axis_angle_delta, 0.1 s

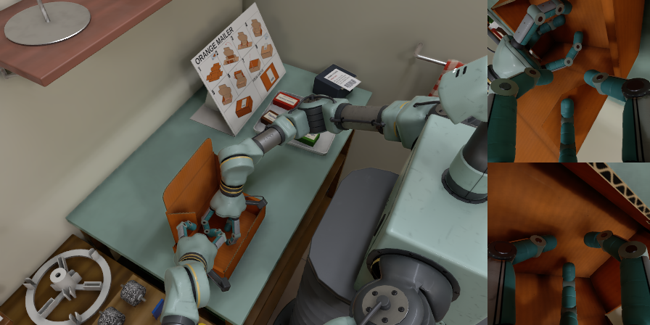R 449 42 23, -1 34 -94, -6 94 34, 41, tips 0 -25 144, 26 15 147, -26 15 147. L 454 126 133, 40 -67 -62, -7 66 -75, 42, tips 0 30 146, 26 -15 146, -23 -15 146. Base. Camera 137 451 933, 33 -55 -76, -86 -51 -1

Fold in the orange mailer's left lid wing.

right position: -0.2 -0.5 -1.5; rotation: -0.03 0.91 -0.42 0.8; gripper: 6.6; thumb: 0.0 -3.8 0.5; index: 0.0 0.1 0.0; middle: 0.0 0.0 0.0
left position: 3.1 -2.5 -0.6; rotation: 0.26 -0.45 0.86 9.4; gripper: 4.3; thumb: 0.0 0.0 0.0; index: 0.0 0.0 0.0; middle: 0.0 -0.1 0.0
base: 0.0 0.0 0.0
